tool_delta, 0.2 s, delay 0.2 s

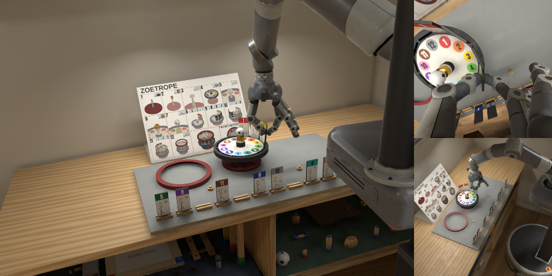R 169 510 1209, 3 100 -2, 98 -3 -22, 0, tips 0 -13 175, 30 99 175, 0 9 178, -30 99 175. Base. Camera 1414, -3 40 92, 100 7 0

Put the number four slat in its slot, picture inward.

R500500501500500500510t500493500i500506496m500507499r500506496 B500500500
